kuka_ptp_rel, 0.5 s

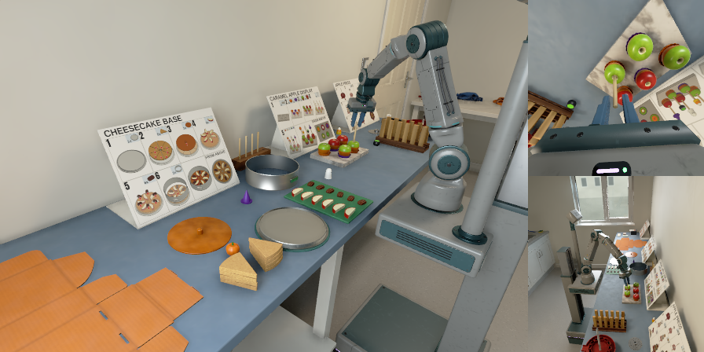R joints -17 19 -48 110 15 42 2, 507 -216 154, 21 -18 -96, 64 77 -1, 22. Torso joints 480. Base. Camera -162 1148 544, 61 -68 -42, -73 -68 3

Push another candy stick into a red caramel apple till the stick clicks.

PTP_REL {A1 -7.66, A2 0.02, A3 -0.37, A4 -6.56, A5 -4.09, A6 6.83, A7 10.92}
